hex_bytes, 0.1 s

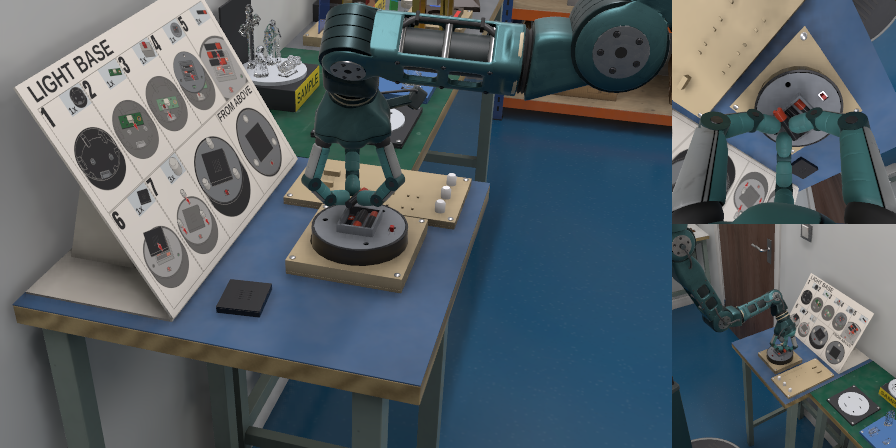R 19 539 965, 1 100 1, -1 1 -100, 12, tips 0 -13 136, 13 8 136, -12 7 136. Base. Camera 1424, 0 51 86, 100 0 0

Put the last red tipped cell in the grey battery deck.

7EA82780D8037F980DFFF800800800800800800800800800800800800
